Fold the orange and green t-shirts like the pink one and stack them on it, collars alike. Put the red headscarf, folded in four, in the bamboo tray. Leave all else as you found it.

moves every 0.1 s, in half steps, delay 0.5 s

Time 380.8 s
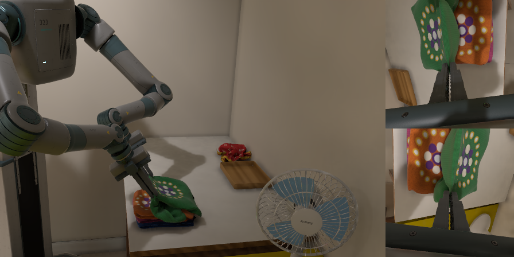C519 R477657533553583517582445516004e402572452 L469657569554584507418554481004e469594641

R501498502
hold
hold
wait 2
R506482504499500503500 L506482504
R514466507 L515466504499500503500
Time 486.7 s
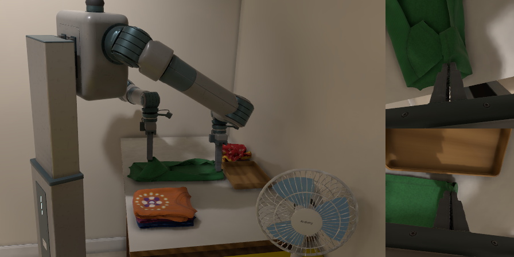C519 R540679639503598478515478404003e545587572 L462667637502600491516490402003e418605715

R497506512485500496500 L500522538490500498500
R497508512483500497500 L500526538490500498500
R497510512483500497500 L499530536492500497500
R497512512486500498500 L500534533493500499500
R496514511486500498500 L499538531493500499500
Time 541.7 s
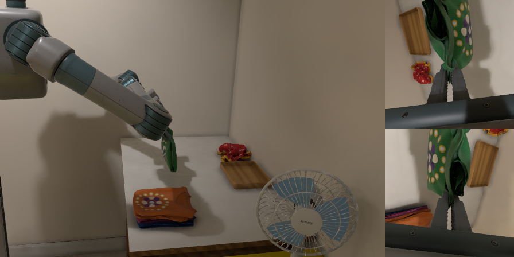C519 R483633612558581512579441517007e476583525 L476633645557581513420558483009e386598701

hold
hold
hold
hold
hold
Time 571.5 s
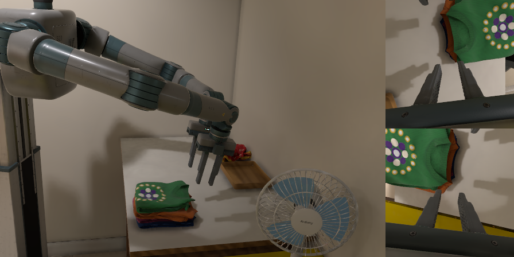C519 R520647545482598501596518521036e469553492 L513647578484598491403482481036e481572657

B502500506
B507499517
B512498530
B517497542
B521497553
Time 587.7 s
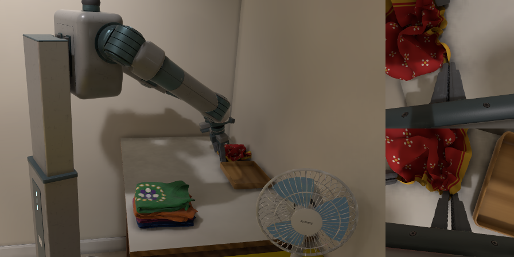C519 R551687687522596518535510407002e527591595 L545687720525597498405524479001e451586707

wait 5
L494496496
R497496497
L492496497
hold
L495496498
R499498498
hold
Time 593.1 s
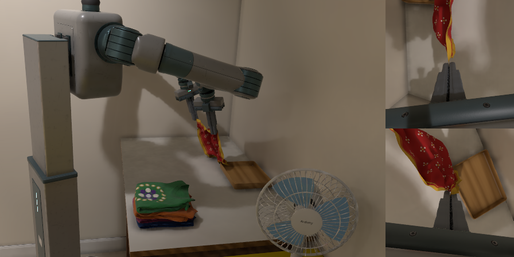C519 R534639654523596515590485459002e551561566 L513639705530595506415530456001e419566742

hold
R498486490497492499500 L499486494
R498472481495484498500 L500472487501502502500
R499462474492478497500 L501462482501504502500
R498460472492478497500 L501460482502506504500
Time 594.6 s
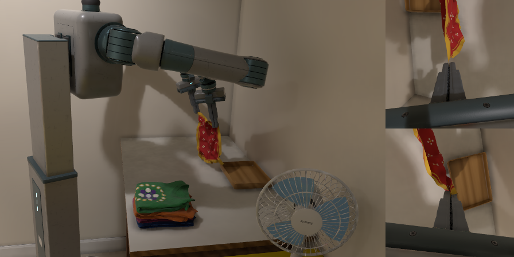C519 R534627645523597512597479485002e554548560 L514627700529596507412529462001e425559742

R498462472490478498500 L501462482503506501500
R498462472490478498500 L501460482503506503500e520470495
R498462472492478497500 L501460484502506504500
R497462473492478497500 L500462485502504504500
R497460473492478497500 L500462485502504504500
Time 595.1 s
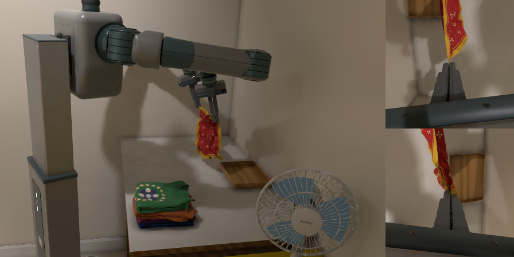C519 R534619640524597511597476502002e555542556 L515619696527596507410527465001e428554741

R497462475492480497500 L500464485501504502500
R499474483 L499472489501504502500
R499486492497494499500
hold
hold
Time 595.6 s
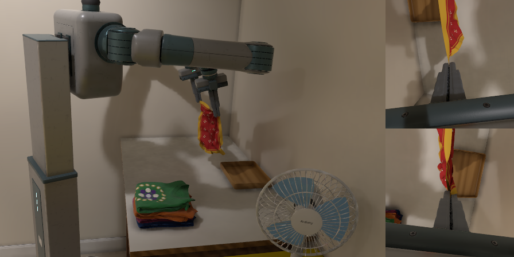C519 R534611634524597509595475520002e555535552 L516611693525596507408526470001e432548740

hold
hold
hold
R496498500
hold
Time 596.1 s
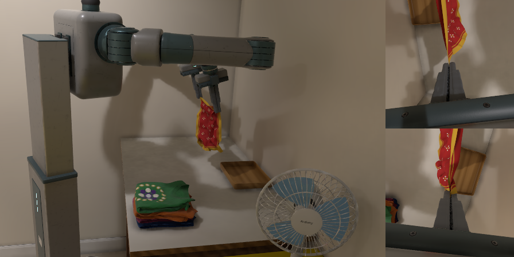C519 R534607631524597508593474528002e555533550 L516607691524597507407525472001e434546740

hold
hold
hold
hold
L496498500 B495502497
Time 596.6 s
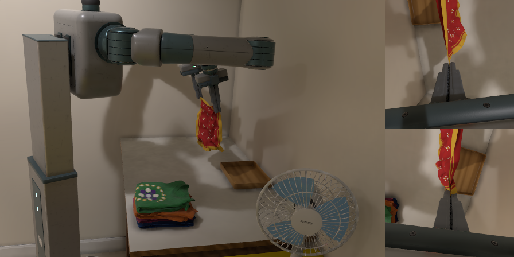C519 R534606631524597508593474528002e555533551 L516607691524597507408525472001e434546740

B483506489
B468512478
L489492494501500497500 B455518470
B448521465
B447521464
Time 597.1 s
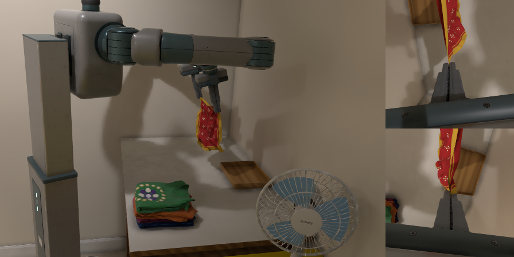C519 R534607631524597508593475528002e555533550 L516607691524597507407525472001e433546739

B453519468
L507506506 B463515475
R510506507498500501500 B477509484
hold
hold
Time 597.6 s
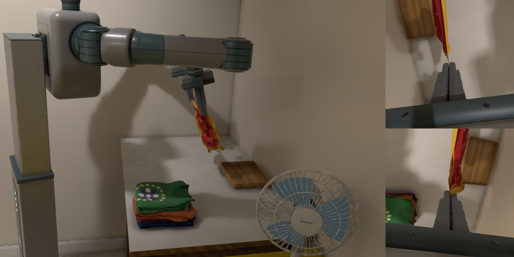C519 R513606610525597505595474518002e526533529 L501606672526596505405527482001e425546730

hold
hold
hold
hold
hold
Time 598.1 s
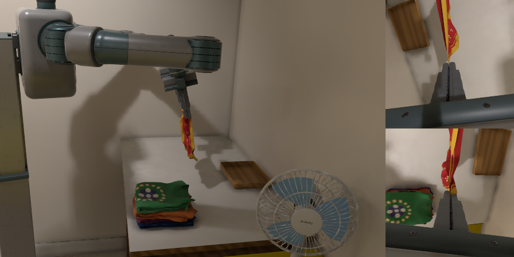C519 R504607603526597503596474513002e512533520 L495607665526597503404526486001e421547726

R501500502
hold
hold
hold
hold
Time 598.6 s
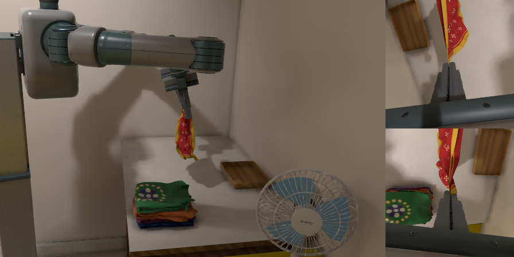C519 R503606603526597504596474513002e512533520 L495606665526597503404526487001e421546726

hold
hold
hold
hold
hold
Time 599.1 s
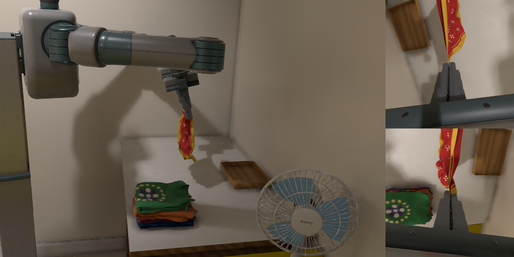C519 R504607603526597503596474513002e512533520 L495607665526597503404526487001e421546726

hold
hold
hold
hold
hold
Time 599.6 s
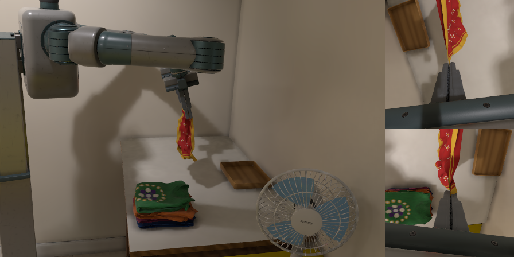C519 R504607603526597503596474513002e512533520 L495607665526597503404526487001e421546726

R524498533500490500500 L500498529500490500500
R550500565500478500500 L503500556500478500500
R567500590500470500500 L504500577500470500500
R567502595501468497500 L504502577500470500500
R563502590503470497500 L502502572502470499500
R559502585503472497500 L500502564502472499500
R556502580502472499500e502500558 L500504557502472499500
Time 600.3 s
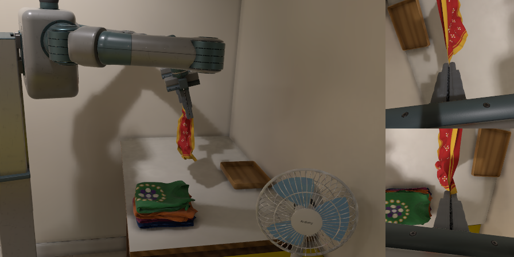C519 R508607607525597504595475518002e513533523 L496607668525597505405526481001e420546727

R553504577502472499500 L498504554502474499500
R548506572502474499500 L498506549500476500500
R543508570501476497500 L498506545500476500500
R539508566501476497500 L497508541500476500500
R535508563501478497500 L497508537502478499500
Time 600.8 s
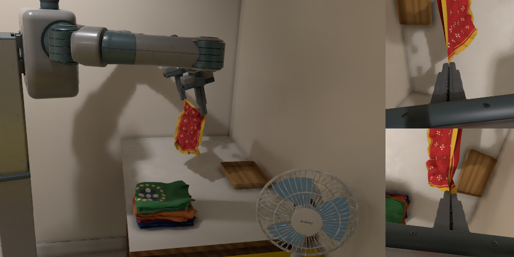C519 R522608627523597510589475539002e513534536 L497608684524597510412526461001e415547731

R533510558502480499500 L495510533502480499500
R528510553502480499500 L495510528500480500500
R526510547502482499500 L496512524500482500500
R523512545501484497500 L496512520500484500500
R520512539501486497500 L495512518500486500500
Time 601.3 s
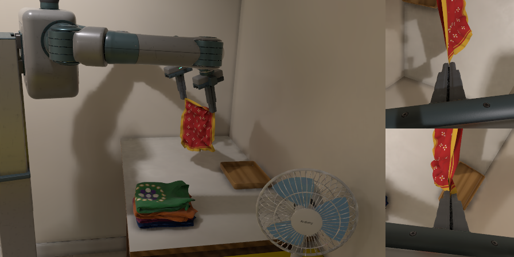C519 R532610643521597514580475554002e513535548 L497610694521597515420526446001e412548733

R518514534501488497500 L494514516500486500500
R513512529502488499500 L495514513500488500500
R511514524502490499500 L496514511500490500500
R506516519500492500500 L497514508502492499500
R507518515500494500500 L498516505502494499500
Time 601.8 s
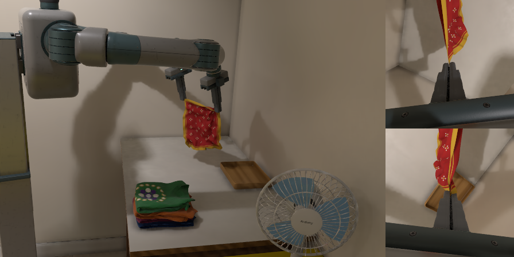C519 R537612653519597517573475564002e512537556 L496612700520597517427526436001e411549733

R504518509 L496518502
R502518505501496497500 L496520500500498500500e501508497
R497520499 L494522496500498500500e501508497
R492526493 L492526493
R487534486502500499500e500514491 L487532486501498497500
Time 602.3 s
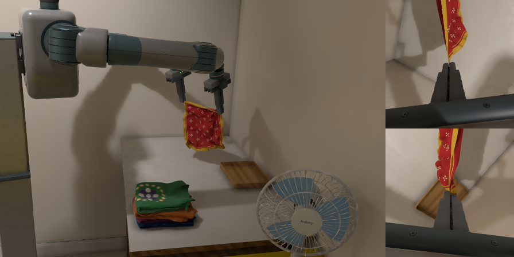C519 R540616659518597518567474569002e510541564 L496616703518596519433526430001e410552733

R483540481e500522487 L485540481
R478546477504500498500e502526481 L478546475503500497500
R472550473 L475550474
R473550470504500498500 L473550470
R473550469 L473550470501500497500
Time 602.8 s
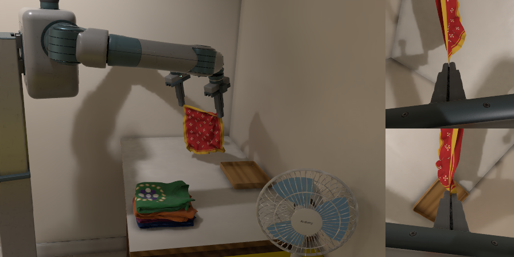C519 R540621660518596519566473571002e509543564 L495621703518597519434526430001e410553733

R473548470501500497500 L473548470503500497500
R471546469501500497500 L471548469
R468546468 L470546468
R469546466502500499500 L467546467502500499500
R467548462502500499500 L466546465
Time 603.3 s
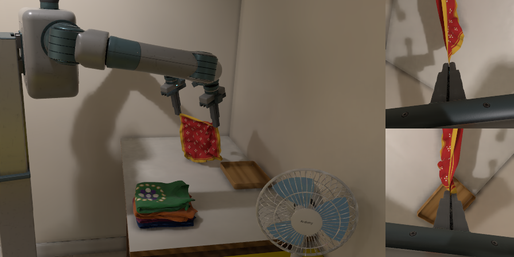C519 R536632655520596521566471570002e510548559 L490632698519596521435528430001e408559733

R466548463 L465546461502500499500
R463548462502500499500 L465546461
R460548461502498499500e497526473 L464548459501500497500
R461546458 L462548460
R461546458502500499500 L459548459e500532485
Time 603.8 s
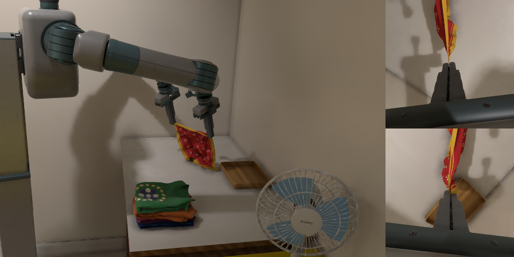C519 R529644648521595522565469569002e510556550 L483644690521595522435531430001e406568731

R460546461502500499500 L461544458502500499500
R461544458 L461544458
R461544458501500497500 L461542458502500499500
R462542460 L460542461501500497500
R463540462502500499500 L463540462
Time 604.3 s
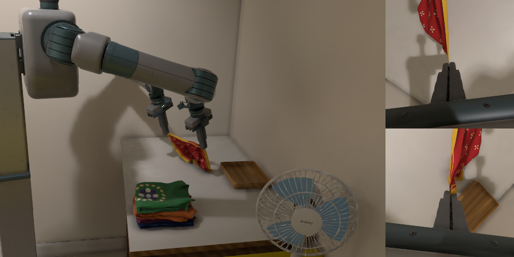C519 R522653640522595523565468569002e510560544 L476654683522595523435532431001e405575729

R464538464502500499500 L464538464501500497500
R466536465502500499500 L466536465502500499500
R466536465501500497500 L466536465504500498500
R466536465503500497500 L469536466
R466536465 L467536467
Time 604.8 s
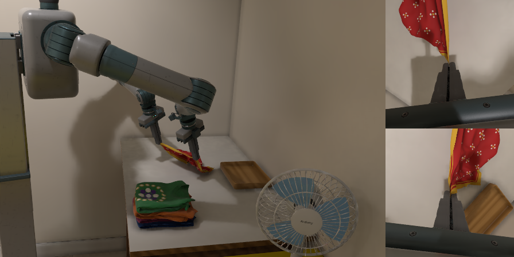C519 R513664631523594524564466569002e507569536 L467664673523594524436533431001e403584724

R467534467 L467534467502500499500
R468532468502500499500 L467532467501500497500
R468530468e488520479 L470530468
R470528468501500497500e488518479 L469528470501500497500
R472524471 L471524469
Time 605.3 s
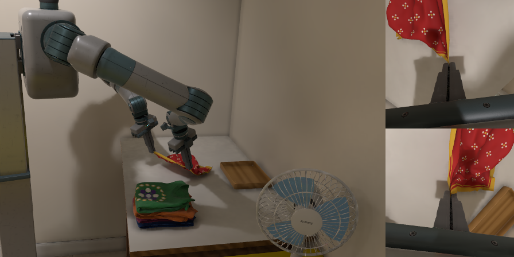C519 R506673623525593526564464568002e505575529 L461673666524594526436535432001e402592720

R472522473502500499500 L472522471502500499500
R473520475502500499500 L475520474502500499500e502518481
R475516474 L473518475502500499500
R476516476501498497500 L477514478
R477514478 L477514478501500497500
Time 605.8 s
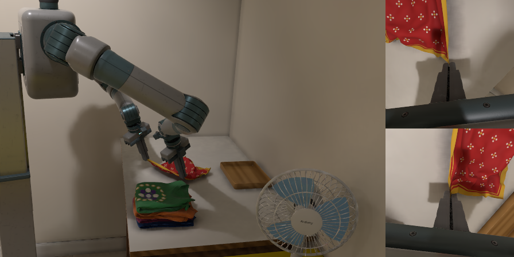C519 R500679616526593527564463568002e502580524 L454680659525593527436537432001e401598715

R477512479502500499500 L477512479
R477510479502500499500 L477512479502500499500
R480508480 L482508480
R484506483 L483506481502500499500
R488504488 L488504488
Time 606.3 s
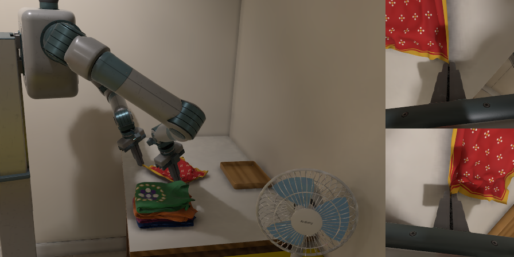C519 R495684611526592528563462568002e499584519 L449684653526593528437538432001e400603711

hold
hold
hold
hold
hold
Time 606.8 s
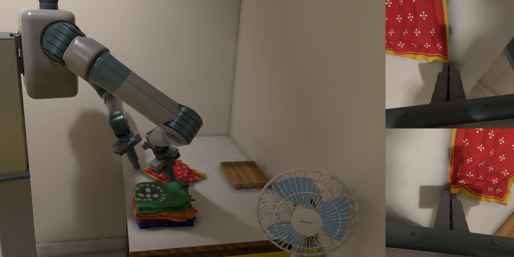C519 R491686607526592528563461567002e497586515 L445686649527592529437539433001e399606708

hold
L500498500
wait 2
L497500497500500500510
L494498496500500500512
L493498494
L493498494499500498506
hold
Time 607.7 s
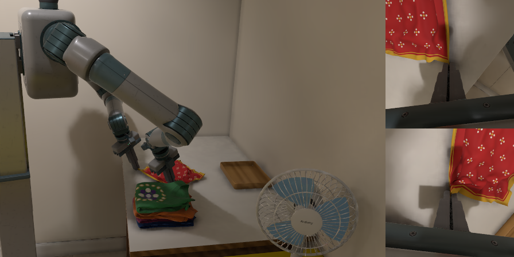C519 R491686607526592528563461567002e497586515 L445686649527592529437539433001e399606708

L495496498
L497490499497508499500
R497500499502502499500 L497484499493516499500
R497500499503514501500 L498476501491522500500
R497498499504526505500 L498466501488522499504e496460544
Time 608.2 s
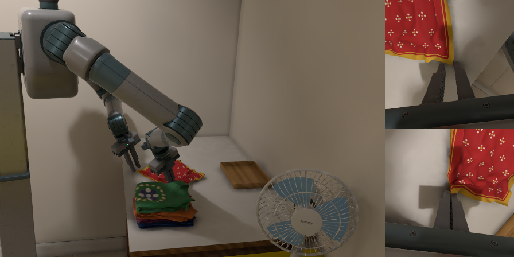C519 R491686607526592528563461567002e497586515 L445686648527592528437539433019e399607707

R498496501504534509500 L498458501488524499500
R498498501504538509500 L498454501488524499500
R498498501506538508500 L497458499488524499500
R497498499506538508500 L499460498488524499500
R497498499506538508500e493514503 L504466500496526502500
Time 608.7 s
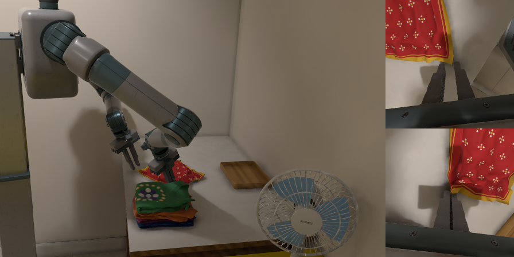C519 R491686606527592528568461562002e496588515 L444682648530593521430537438020e398603713

R498496501506538508500 L512470503502530505500
R497498499505538511500 L527472505509534505503
R499498498505538511500 L541472508510536507500
R500496500504538509500 L553472511510536507500
R498496501506538508500 L564472515510534507500e556436503
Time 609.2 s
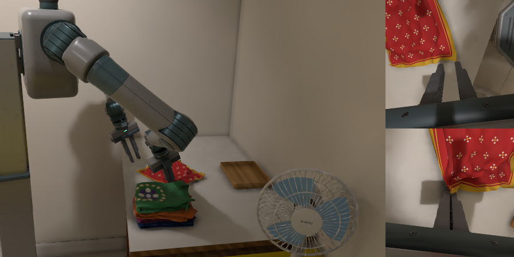C519 R491686607528593524585464539002e493592515 L444673648534594508420533449023e396594722

R496496500506538508500 L572472518510534507500e557434500
R497496499506538508500 L580474516510534507500e559434495
R497498499504538509500 L585476518510534507500e556436492
R498498501504538509500 L588478519511534504503
R496496502505538511500 L585480518511536504500
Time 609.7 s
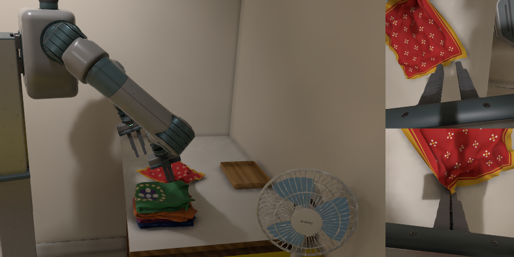C519 R490685607527594519595470511002e491595516 L454668650531595506409531474026e406583724

R496496502507538510500 L581482518511536504500
R496496500506538508500 L576486518510536507500
R497496499506538508500 L571490516510534507500
R497498499504538509500 L566494510510534507500
R498498501504538509500 L562498505511534504500
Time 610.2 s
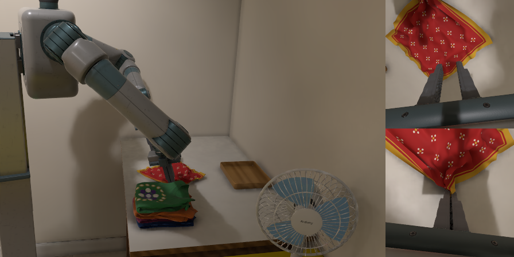C519 R490685607525596515596478482002e489599516 L472663655528596505404528502029e418569722

R498498501506538508500 L558500498511534504500
R496496500506538508500e493510503 L557504490511534506500
R497496499507538510500 L560506482510534507500
R498496501507538510500 L561508474510534507500
R498498501505538511500 L560510468509534505500
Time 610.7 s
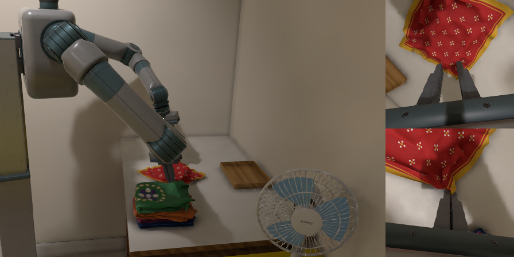C519 R490685607522597512588486455002e486602516 L488662658524597506407522529029e427561717

R496498502504538509500 L560514462511534504500e552500426
R498498501504538509500 L560516457511534504500
R497498499504536509500 L560518453511534506500
R499498498502526505500 L560522449511534506500
R497498499 L558526445511534506500
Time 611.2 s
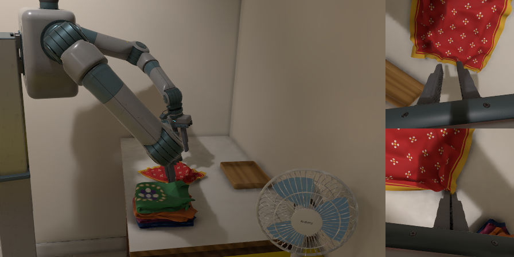C519 R490685607518598511572494431002e483605516 L502664654521598507417514554029e437559706

R498498501502504499500 L558528445511536504500
L553526447509534505500
L535518462505524502500
hold
hold
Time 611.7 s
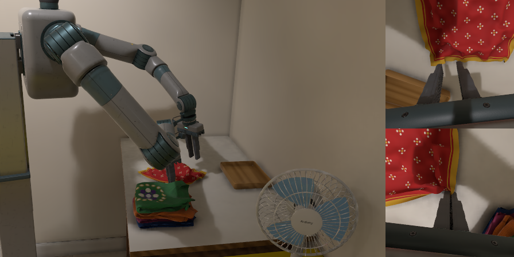C519 R490684607515598509554500416002e481607517 L516669643518598510433505574029e448561687

hold
hold
L498498501
hold
hold
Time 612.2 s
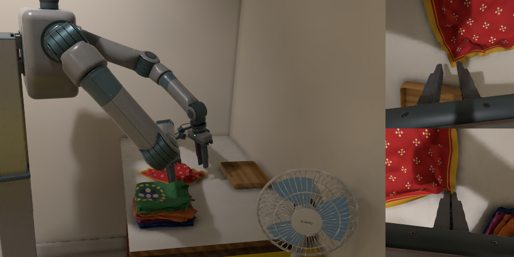C519 R490685607515598510554500416002e481608516 L523672636517598511446500584029e451566674

hold
hold
L499500503
R498498501500498500500 L503510507499496503500
L508520512496492506500
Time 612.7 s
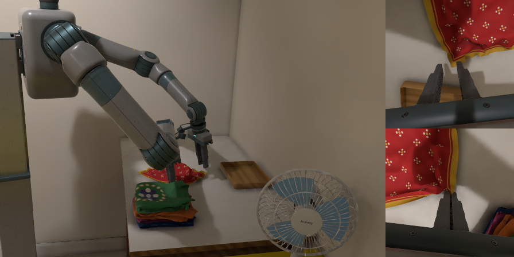C519 R490685607515598510554500416002e481608516 L523673636518598511446500584029e451566674

R498498501500496500500 L510528513495490509500
L511528515493490510500
R498498501500496500500 L508528512493490510500
R498496501500496500500 L506524508493490508500
R498496501500496500500 L500522504
R498498501500496500500 L497520503
R498498501500496500500 L496520502500498500500
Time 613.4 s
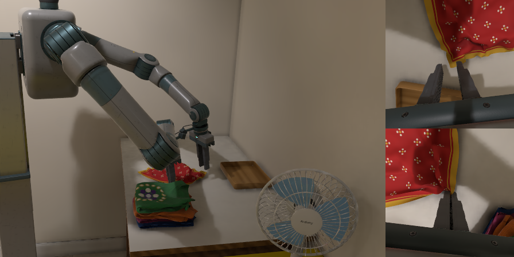C519 R490685607515598510556500417002e481607516 L525676638513599510442500582029e451571669

L496518502
R498498501500496500500 L497518499
L496516500498500501500
R498498501500496500500 L496514502
R498498501500496500500 L496512502
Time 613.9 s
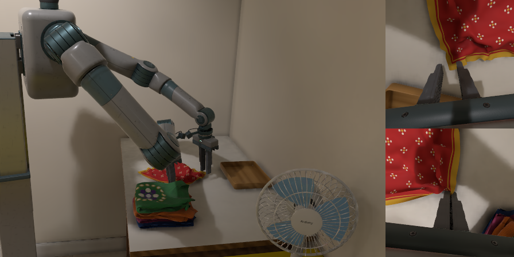C519 R490684607514598511558500419002e481607516 L527682639508599506438500579029e450576662

R498498501499496498500 L496512500
R497498499499496498500 L496510500500500500500
hold
L496500502
hold
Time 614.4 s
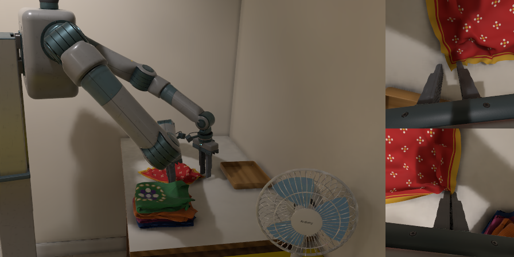C519 R490685607514598511560501420002e482606516 L527686639507600506438500578029e449579658

hold
hold
hold
hold
L494496501
